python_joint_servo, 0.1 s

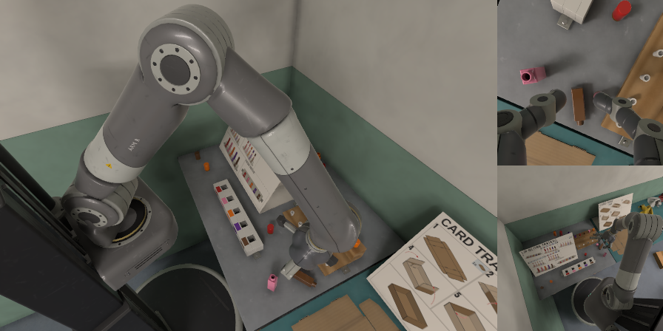R joints 47 34 -9 114 7 53 -90, 358 -329 113, 3 26 -97, 100 8 5, 33, tips 0 -29 176, 30 125 157, 0 27 178, -30 125 157. Torso joints 807. Base. Camera 47 -483 831, 47 51 -72, 71 -70 -3
arm.servo_j([0.817, 0.601, -0.151, 1.983, 0.126, 0.926, -1.571])
arm.gripper.move(0.033)
arm.move_thumb(0.000, -0.029, 0.176)
arm.move_index(0.030, 0.125, 0.157)
arm.move_middle(0.000, 0.027, 0.178)
arm.move_ring(-0.030, 0.125, 0.157)
torso.move(0.807)
base.move(0.000, 0.000, 0.000)

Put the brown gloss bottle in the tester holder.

arm.servo_j([0.921, 0.774, -0.128, 1.777, 0.119, 1.139, -1.639])
arm.move_middle(0.000, 0.028, 0.178)
